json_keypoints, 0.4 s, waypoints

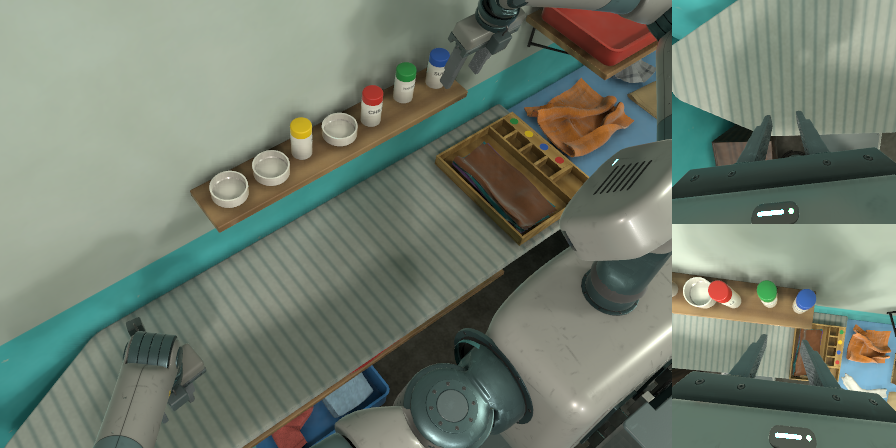R 580 -263 402, 26 -2 -97, -3 -100 1, 62. L 429 494 130, 10 1 -99, 11 -99 1, 45. Base. Camera -69 523 1312, 45 -34 -82, -59 -81 2
{"right": {"points": [548.8, -261.1, 518.4, 580.7, -222.0, 402.1, 578.6, -303.9, 402.8]}, "left": {"points": [416.4, 493.4, 249.1, 432.5, 461.7, 130.0, 425.4, 526.5, 129.6]}, "base": [0.0, 0.0, 0.000]}

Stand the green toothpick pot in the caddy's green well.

{"right": {"points": [547.7, -264.0, 518.2, 579.7, -224.6, 402.0, 577.6, -306.6, 402.6]}, "left": {"points": [415.7, 491.3, 250.7, 431.9, 459.8, 131.4, 424.8, 524.6, 131.2]}, "base": [1.3, 42.0, 0.031]}
